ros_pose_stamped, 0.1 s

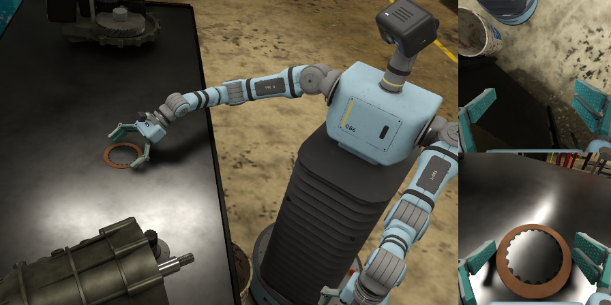R 524 -578 13, 79 -26 -55, -25 -96 9, 120. L 552 212 18, 0 0 -100, 0 100 0, 120. Camera 1113 158 883, -64 -38 -67, -60 79 13
right_pose: {position: {x: 0.5235, y: -0.5779, z: 0.0133}, orientation: {x: 0.876, y: -0.093, z: 0.462, w: 0.098}}
right_gripper: {position: 0.1200}
left_pose: {position: {x: 0.5515, y: 0.2123, z: 0.0184}, orientation: {x: 0.000, y: 1.000, z: 0.000, w: 0.001}}
left_gripper: {position: 0.1200}

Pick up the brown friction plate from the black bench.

right_pose: {position: {x: 0.5271, y: -0.5797, z: 0.0120}, orientation: {x: 0.875, y: -0.095, z: 0.463, w: 0.102}}
left_pose: {position: {x: 0.5519, y: 0.2120, z: 0.0181}, orientation: {x: 0.000, y: 1.000, z: 0.000, w: 0.000}}
